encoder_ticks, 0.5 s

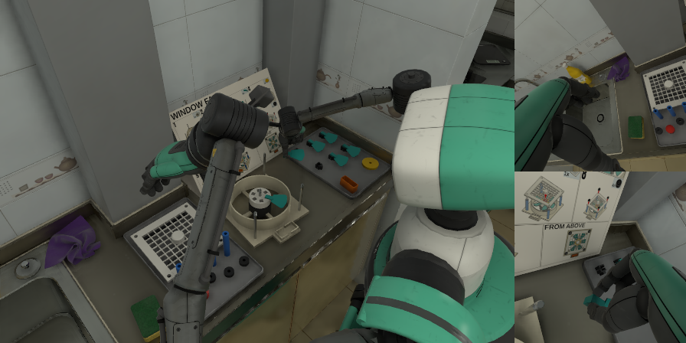R joints 97 65 -105 101 53 -89 111, 509 -398 885, -3 0 -100, 35 -94 -1, 2, tips 15 34 124, 16 57 126, 7 45 63, -10 43 56, -22 42 51. L joints 107 49 -50 114 81 -114 57, 424 172 1247, 0 0 -100, -100 0 0, 96, tips 15 12 123, 21 -106 124, 4 -106 125, -13 -107 122, -28 -104 102. Torso joints 254. Base. Camera 110 507 1719, 36 -63 -69, -87 -49 1
3151,2782,851,3200,2653,1032,3310,2,15,34,124,16,57,126,7,45,63,-10,43,56,-22,42,51,3260,2605,1475,3348,2967,756,2701,96,15,12,123,21,-106,124,4,-106,125,-13,-107,122,-28,-104,102,254,0,0,2048

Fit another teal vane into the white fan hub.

3187,2777,830,3322,2620,1075,3206,0,16,42,122,17,49,123,7,45,63,-10,42,56,-21,41,52,3264,2603,1477,3346,2968,753,2701,96,15,12,123,21,-106,124,4,-106,125,-13,-107,122,-28,-104,102,252,0,0,2048
